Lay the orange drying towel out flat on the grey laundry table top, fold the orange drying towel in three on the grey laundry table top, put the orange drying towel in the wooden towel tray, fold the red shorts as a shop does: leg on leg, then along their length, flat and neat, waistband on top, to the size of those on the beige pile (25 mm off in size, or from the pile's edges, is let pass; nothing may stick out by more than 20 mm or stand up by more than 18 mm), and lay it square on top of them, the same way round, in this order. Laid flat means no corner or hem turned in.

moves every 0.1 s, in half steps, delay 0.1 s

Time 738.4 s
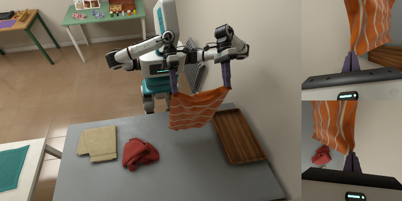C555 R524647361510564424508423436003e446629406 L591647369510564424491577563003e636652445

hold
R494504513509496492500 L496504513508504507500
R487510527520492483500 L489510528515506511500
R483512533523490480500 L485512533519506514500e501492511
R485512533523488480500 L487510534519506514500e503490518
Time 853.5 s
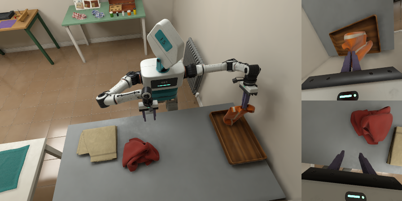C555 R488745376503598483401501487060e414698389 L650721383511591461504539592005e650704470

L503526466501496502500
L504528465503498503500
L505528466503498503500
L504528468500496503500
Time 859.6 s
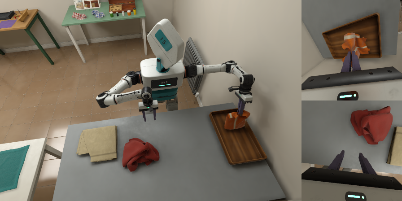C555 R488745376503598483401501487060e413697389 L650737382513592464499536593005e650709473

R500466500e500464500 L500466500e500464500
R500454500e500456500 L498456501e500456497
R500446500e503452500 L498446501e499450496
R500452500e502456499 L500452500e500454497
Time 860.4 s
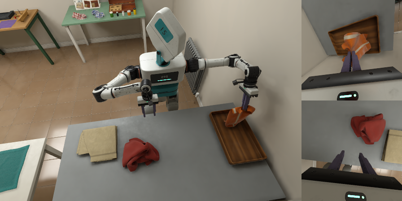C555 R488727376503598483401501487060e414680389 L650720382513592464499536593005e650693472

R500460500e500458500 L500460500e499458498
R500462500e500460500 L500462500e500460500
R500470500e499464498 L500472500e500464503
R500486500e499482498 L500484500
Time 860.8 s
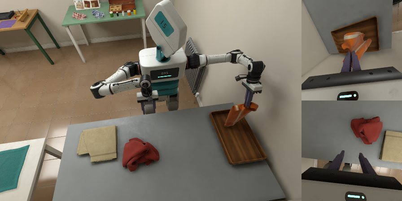C555 R488717376503598483401501487060e414669389 L650710382513592464499536593005e650681473

Re500494500 L500496500
hold
hold
hold
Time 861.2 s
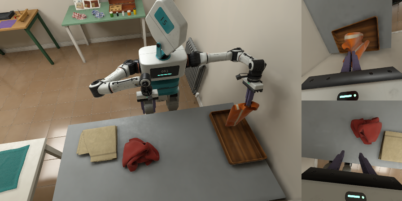C555 R488716376503598483401501487060e413668389 L650709382513592464499536593005e650681473

hold
L498482513502502499500
L498466525
L498460531502502496500
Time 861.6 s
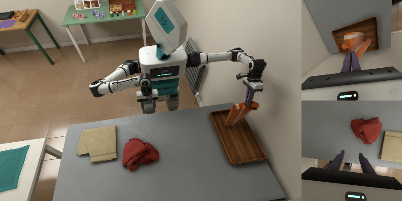C555 R488716376503598483401501487060e413668389 L650707383513592464500536593005e650681473

L498462531
L496462530
L496464532502502499500
L496478538503502497500
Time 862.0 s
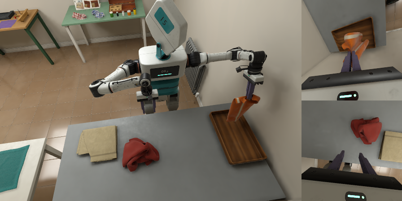C555 R488716376503598483401501487060e413668389 L650698391514592464501536593005e650681474

L494494542503500497500
L496500535
L497498524503500500500
L497500518
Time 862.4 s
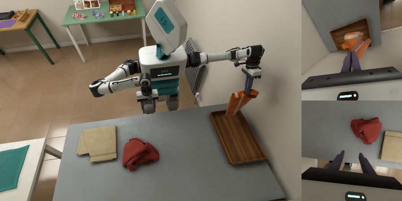C555 R488716376503598483401501487060e413668389 L649696399516592465502535594005e650684477

L497502515
Re501500502 L497500518502500499500e498500513
L497500521e497496515
Re501498502 L497500524503500500500e497494524
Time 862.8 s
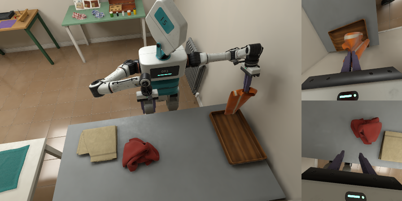C555 R488716376503598483401501487060e413668389 L648696402516593467502534594005e650685479

L498498525503500500500e495494525
Re501498502 L497498527e495492525
L495498534502500499500e492496531
Re501500502 L492500543503500497500e492496536
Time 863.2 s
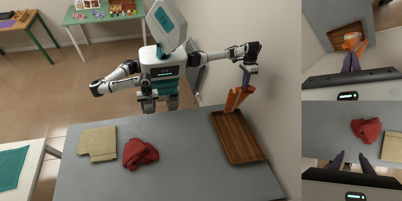C555 R488716376503598483401501487060e413668389 L647696408516593468502532595005e649683485

L493498548504500499500e488492544
L495500549e487494546
L493498548504500499500e487496543
L493500548e484496546
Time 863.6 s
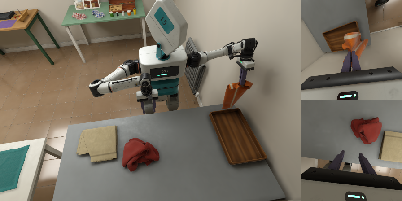C555 R488716376503598483401501487060e413668390 L646696417517594470502530595005e647682493

L495500534
hold
L500500503503500500500
hold
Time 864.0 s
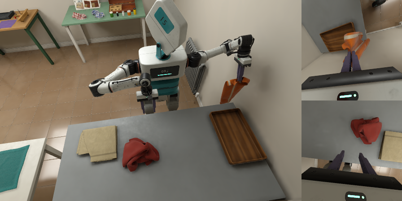C555 R488716376503598483401501487060e413668390 L645696424518594471502529596005e645682499

hold
hold
hold
hold
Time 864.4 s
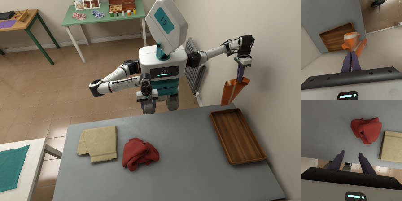C555 R488716376503598483401501487060e413668390 L645696425518594472502528596005e645682499

L500518497498500501500e490496525
L500536497e480488541
L500542497500502503500e478486542
L500540497e479486539
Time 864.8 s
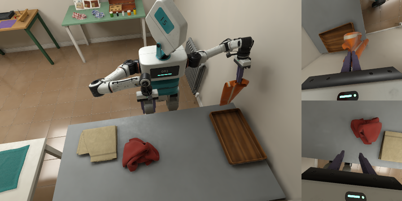C555 R488716376503598483401501487060e413668390 L645701424517594472502528596005e642680505

L502540496500500503500e482490534
L501540492498500504500
L503534473
L505526454497500503500
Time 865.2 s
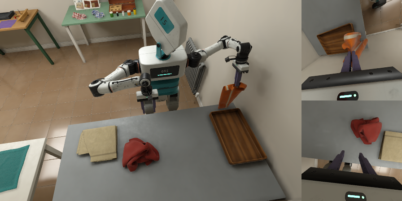C555 R488716376503598483401501487060e413668390 L645709423515595471501529596005e639678510

L507524444496498501500
L507524444
L508522445496500501500
L509522443496500501500
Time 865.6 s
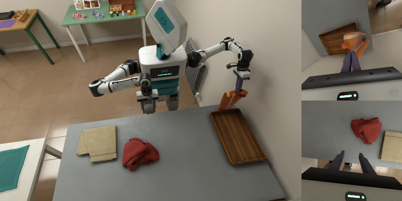C555 R488716376503598483401501487060e413668389 L647715412514594470500531595005e643678502

L507526441496498501500
L507528441
L507528441496498498500
L509526440494496500500
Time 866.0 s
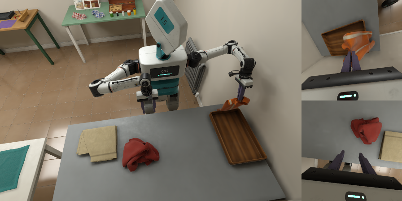C555 R488716376503598483401501487060e413668390 L648720399512594468499533594005e647679493

L507528441494496500500
L507528441
L507532449497498500500
L506534458
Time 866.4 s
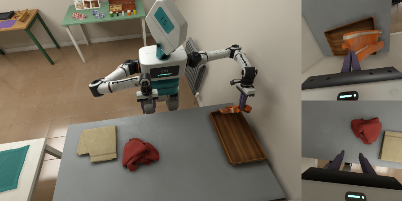C555 R488716376503598483401501487060e413668390 L650727386513593465497536593005e650681482

L506536461498498501500
L506536461
L505536459498498501500
L506534461
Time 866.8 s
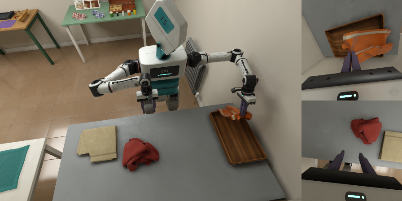C555 R488716376503598483401501487060e413668390 L651735377513593465495536593005e651684474

L504536462499498498500
L504538462499498498500
L504538465498498501500
L504538468498498501500
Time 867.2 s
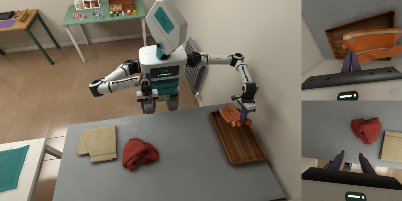C555 R488716376503598483401501487060e413668390 L652743368514593465494537593005e651688466

L504538468500498500500
L505538469500498500500
L505538469
L505538469497498500500
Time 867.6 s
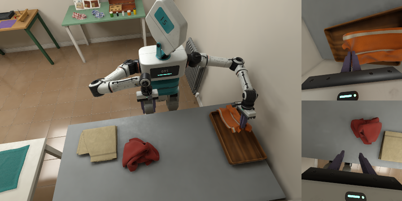C555 R488716376503598483401501487060e413668390 L654753360513593465492536593005e650692458

L502538469498496501500
L504538470e494508471
L504538470e492510470
L505532472
